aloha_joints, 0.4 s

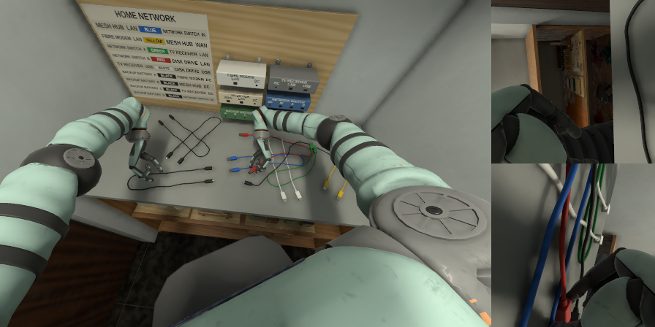R joints 62 43 -74 55 -109 136 -67, 422 -220 10, -26 68 -68, -93 -36 0, 11, tips 10 22 104, 12 56 105, 5 36 63. L joints 90 11 -132 20 -100 162 -119, 479 128 82, -50 -42 -75, 64 -77 0, 16, tips 12 -19 105, 13 -59 105, 6 -36 63. Torso joints 256. Base. Head -22 50. Camera 121 -30 570, 50 -24 -83, -38 -92 4
[1.577, 0.190, -2.307, 0.348, -1.741, 2.834, -2.085, 0.20, 0.012, -0.019, 0.105, 0.013, -0.059, 0.105, 0.006, -0.036, 0.063, 1.089, 0.753, -1.292, 0.953, -1.909, 2.368, -1.176, 0.14, 0.010, 0.022, 0.104, 0.012, 0.056, 0.105, 0.005, 0.036, 0.063, 0.256, 0.000, 0.000, 0.000, -0.391, 0.880]

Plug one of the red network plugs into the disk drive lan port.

[1.580, 0.194, -2.296, 0.358, -1.737, 2.821, -2.067, 0.20, 0.012, -0.019, 0.105, 0.013, -0.059, 0.105, 0.005, -0.036, 0.063, 1.080, 0.824, -1.232, 1.069, -1.881, 2.355, -1.071, 0.01, 0.013, 0.028, 0.104, 0.013, 0.048, 0.105, 0.006, 0.036, 0.062, 0.256, 0.000, 0.000, 0.000, -0.389, 0.880]
